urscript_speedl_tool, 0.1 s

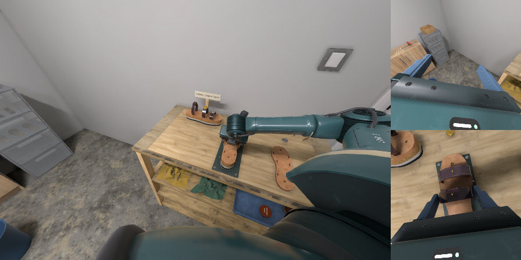R 181 442 456, 21 83 52, 93 0 -38, 82. L -536 90 69, -51 29 81, 84 39 39, 110. Base. Head -26 40. Camera 1325, 0 64 77, 100 0 0

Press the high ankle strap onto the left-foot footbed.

speedl(in_tool([0.058, -0.001, -0.093, 0.00, 0.00, 0.00]), a=5) # right
rq_move(65) # right
speedl(in_tool([0.000, 0.000, 0.000, 0.00, 0.00, 0.00]), a=5) # left
rq_move(0) # left
set_base([0.000, 0.000, 0.00])
set_head([0.00, 0.00])
